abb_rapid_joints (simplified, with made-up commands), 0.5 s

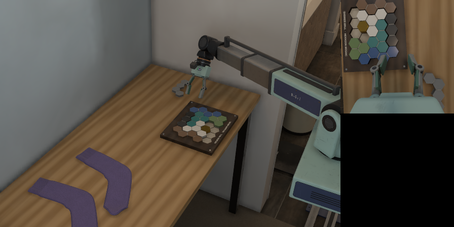R joints 31 84 147 147 29 -100 63, 699 -260 89, 2 54 -84, 100 -5 -1, 54. Torso joints 692. Base. Camera 41 1274 1194, 37 -72 -59, -89 -46 0
MoveAbsJ [30.8,83.7,147.2,147.2,29.1,-99.6,63.0], v10, fine, tool0;
g_MoveTo 53.6;
Set_torso [692.0];
Set_base [0.0,0.0,0.0];

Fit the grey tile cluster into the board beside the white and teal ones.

MoveAbsJ [31.8,83.9,137.3,137.3,31.6,-87.0,83.7], v80, fine, tool0;
